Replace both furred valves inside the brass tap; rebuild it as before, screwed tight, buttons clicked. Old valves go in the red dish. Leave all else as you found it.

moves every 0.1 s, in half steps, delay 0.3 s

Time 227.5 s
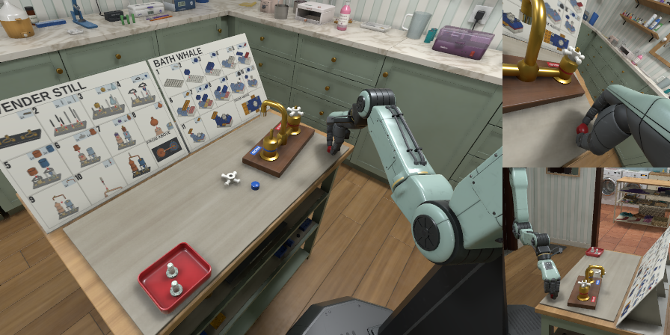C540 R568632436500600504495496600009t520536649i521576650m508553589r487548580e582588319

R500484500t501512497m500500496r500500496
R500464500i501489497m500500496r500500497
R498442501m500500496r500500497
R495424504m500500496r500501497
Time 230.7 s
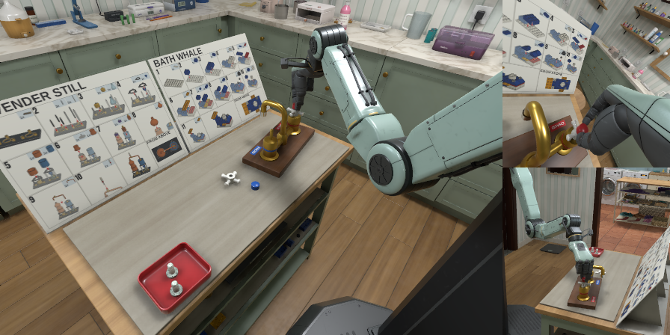C540 R538604456500600504495496600008t520537648i521575650m508554576r487552567e569578347

Rt500500499i500501500
Rt500499500i500501500
Rt500496500i499504500
Rt500496500
R500494500m500498503r500498504
R500486500i500501500m500498508r500497507
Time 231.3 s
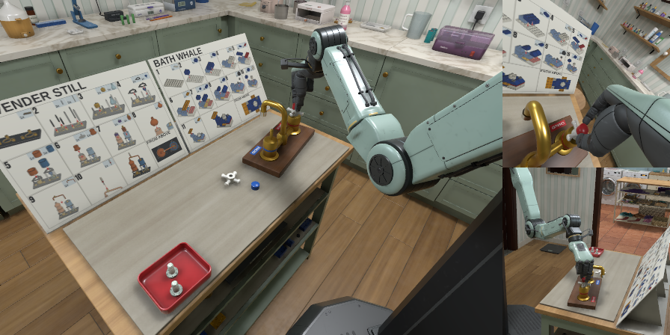C540 R538604456500600504495496600012t519535648i521577650m508554576r487552567e569578347

R501480502i500501500m500498509r500497508
R502478501m499500505r500499507
R502486499m499501504r500500505
Rm500500503r500500503
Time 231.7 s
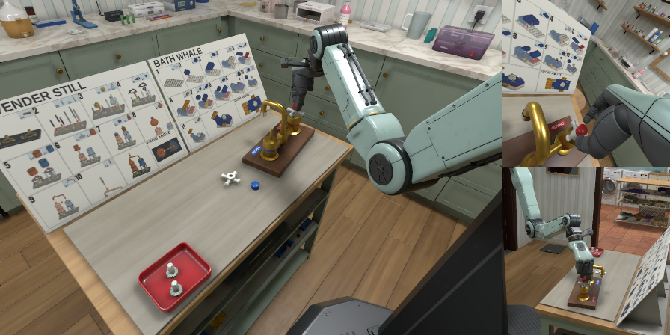C540 R538603456500600504495496600016t519531648i520581650m509552580r487550571e569577348

Rm500500503r500500502
Rm500500503
Ri500498500
Rt500504500i500495500
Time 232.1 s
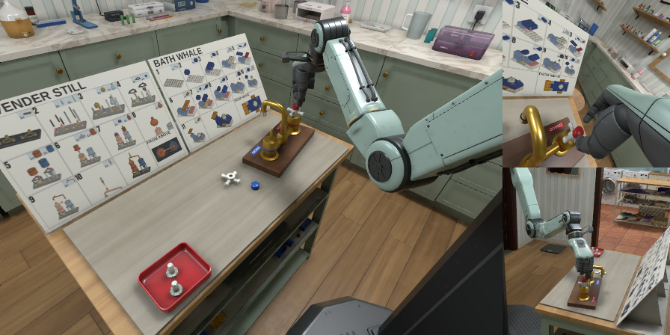C540 R538600456500600504495496600017t519531648i520582650m508552587r487549579e569577349

Ri500495500
Ri500494500
Rt500503500i501494500
Ri501494500
Rt500503501i501494500
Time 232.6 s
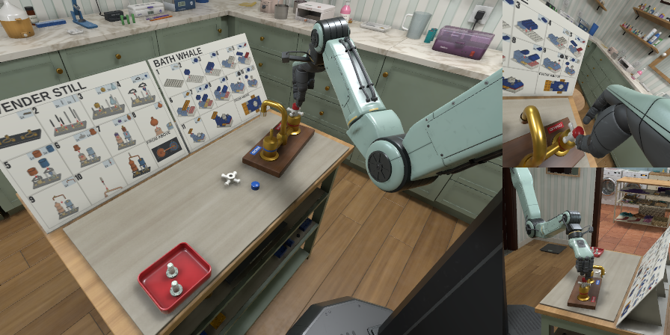C540 R538600456500600504495496600012t519534648i520578650m508552589r487549580e569577349

Rt500503500i501494500
Rt500504500i501494500
Rt500505500i501494500
Ri500495500
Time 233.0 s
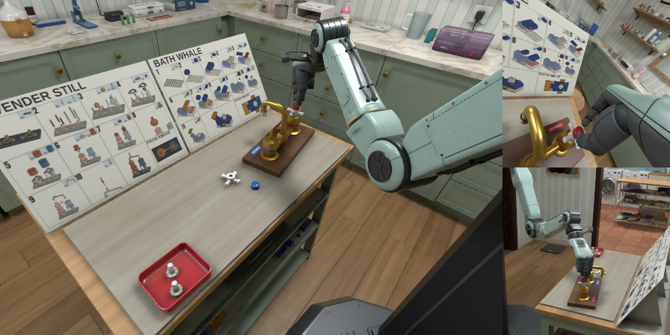C540 R538600456500600504495496600005t520537649i522571650m508552589r487549580e569577349

Rt500505500
R500500500t500505500
R500510500t500505500
R500520500t500506500
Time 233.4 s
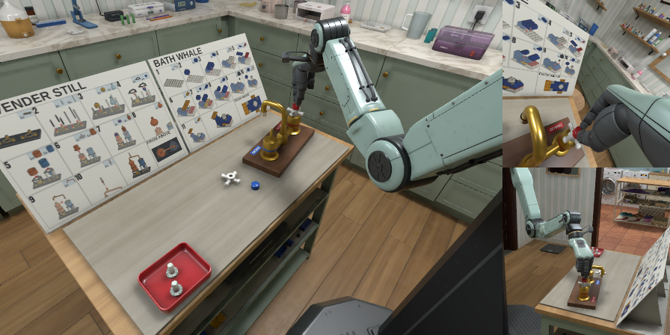C540 R538600456500600504495496600000t520542649i522564651m508552589r487549580e569577349

R500526500t500504498i500498499
R499534498t501511496i502490497m500500498r500500498
R500542500t501512496m500500497r500500497
R500548500t503526491i505475489m500500496r500500496
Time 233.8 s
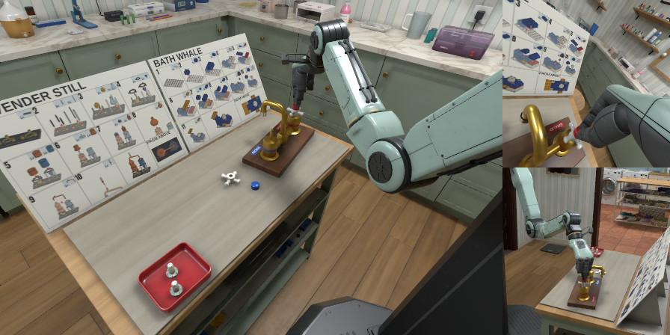C540 R538601457500600504495496600000t519546650i522561650m508552589r487549580e569577348

R499552498t502521493i503480492m500500496r500500496
R499548498t502515495i503485494m500500496
R500530500t501510497i501491497r500501498
R498510499t500509498i499493498m500500501r500501500
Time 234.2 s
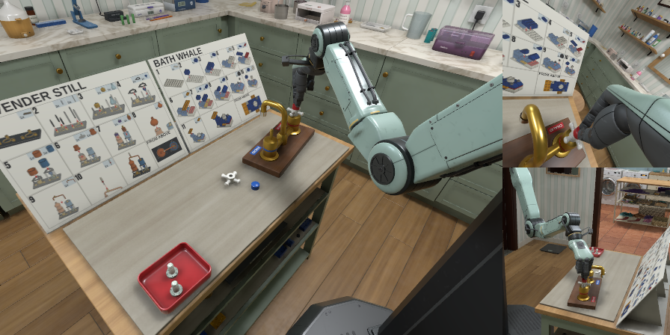C540 R538602457499600506495494600000t519546649i523560650m508552586r487549577e569577348

R499492498
R502476499i501492497r500500502
R502476499t501503499i500501500m500500502r500499503
Ri500502501m500500503r500499503
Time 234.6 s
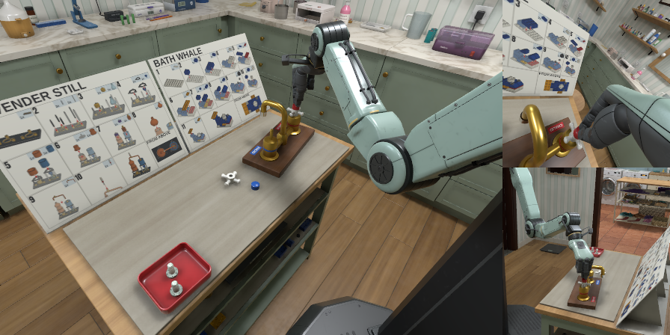C540 R538601457500600504495496600000t519546649i523560650m508552583r487549574e569577348

Rt501504499m500500503r500499503
R498500501t501506499i500499500m500500502r500500502
Rt501511497i501493498m500500501r500501500
Rt501511496i501491497m500500498r500501498
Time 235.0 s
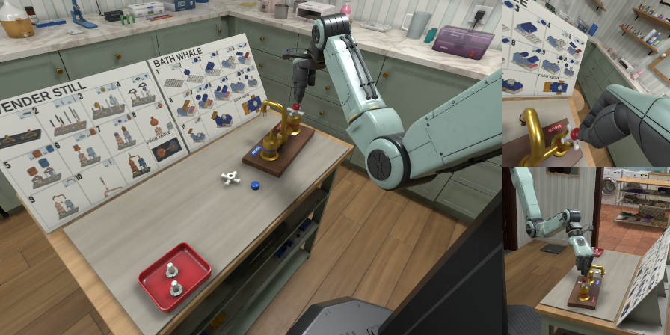C540 R538598456500600504495496600000t519545649i523560650m508552586r487549577e568577349

Rt502512496i502489496m500500497r500500497
Rt501504499i501496499m500500496r500500497
Rt501503499i501498499m500500496r500500497
Rr500501497
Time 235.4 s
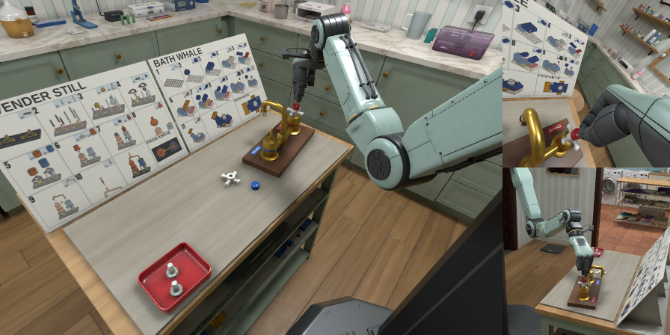C540 R538598457500600504495496600000t519548649i523562650m508552587r487549577e568576350

R502498499t501499499i500503500m500500499r500500499
R502496499t501488500i498517503m500500504r500499503
R500490500t500478499i496529502m500500507r500499506
R498482499t500478500i497529500r500499506
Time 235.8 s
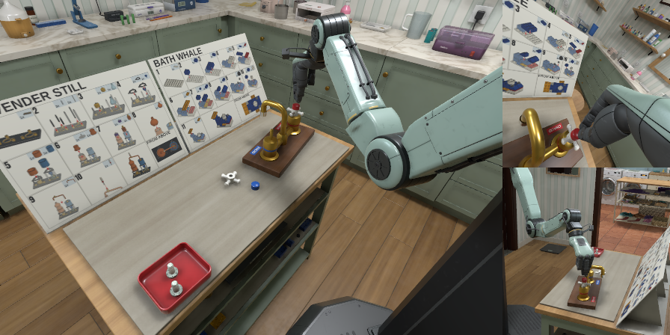C540 R538598457500600504495496600000t519546649i523560650m508552582r487549573e568576350

R488470487500498500500i498519498
R475460472500496500500i499508498r500500501
R456464446500494500500
R437476422500492500500
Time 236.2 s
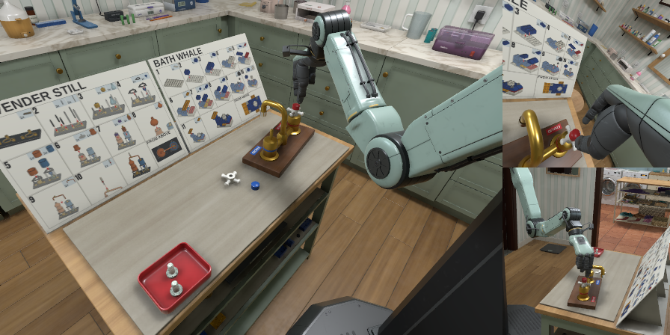C540 R538596457500600504495496600023t519526649i520584652m508552589r487548579e568576350

R424492409500490500500i500499500
R421506404498488501500t501501500
R421518406498486501500
R421526406498486501500t500501500
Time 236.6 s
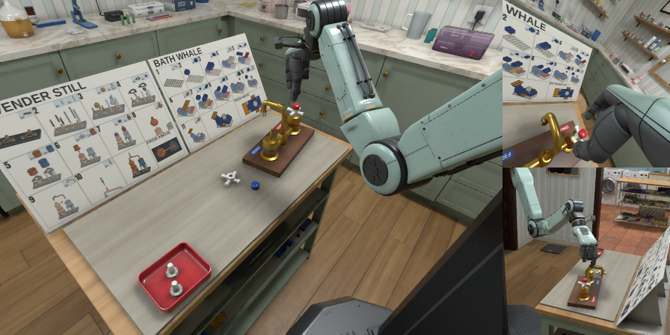C540 R528588445500600505491495599033t519520649i520592650m508552589r487548580e565578346

R424536407500486500500
R425546411500486500500
R427554412498486501500
R430558416498488501500
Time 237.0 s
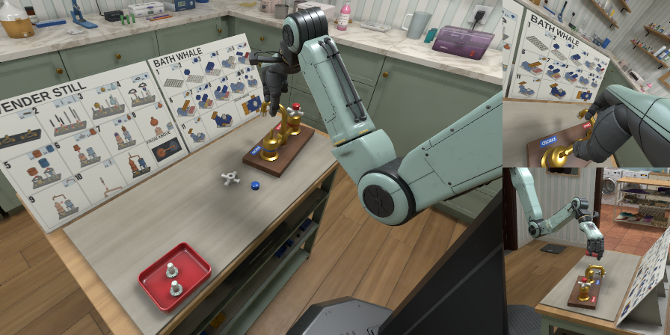C540 R511591425499600505481495598032t520521649i520591650m508552589r487548580e562582333

R440566426499490502500
R450574439499490502500
R468570461
R484558480500496500500
